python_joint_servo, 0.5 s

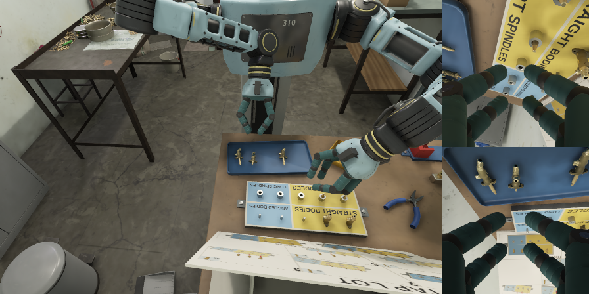R joints 119 20 -108 141 -110 86 -143, 360 -49 110, 62 -4 -78, 8 100 1, 18, tips 19 -17 131, 19 17 131, -19 16 131, -19 -17 131. L joints 73 46 -70 95 -79 77 63, 505 107 85, -1 -51 -86, 95 27 -17, 15, tips 19 16 131, 19 -16 131, -19 -15 131, -19 15 131. Torso joints 635. Base. Camera 845 -66 567, -67 -11 -74, -10 99 -6
right.servo_j([2.079, 0.356, -1.877, 2.465, -1.928, 1.503, -2.497])
right.gripper.move(0.018)
right.move_thumb(0.019, -0.017, 0.131)
right.move_index(0.019, 0.017, 0.131)
right.move_middle(-0.019, 0.016, 0.131)
right.move_ring(-0.019, -0.017, 0.131)
left.servo_j([1.282, 0.808, -1.217, 1.650, -1.375, 1.343, 1.095])
left.gripper.move(0.015)
left.move_thumb(0.019, 0.016, 0.131)
left.move_index(0.019, -0.016, 0.131)
left.move_middle(-0.019, -0.015, 0.131)
left.move_ring(-0.019, 0.015, 0.131)
torso.move(0.635)
base.move(0.000, 0.000, 0.000)

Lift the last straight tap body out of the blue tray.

right.servo_j([2.030, 0.319, -1.956, 2.453, -2.024, 1.485, -2.447])
right.move_middle(-0.019, 0.017, 0.131)
left.servo_j([0.856, 1.050, -1.004, 1.728, -0.656, 1.027, 1.388])
left.move_middle(-0.019, -0.016, 0.131)
left.move_ring(-0.019, 0.016, 0.131)
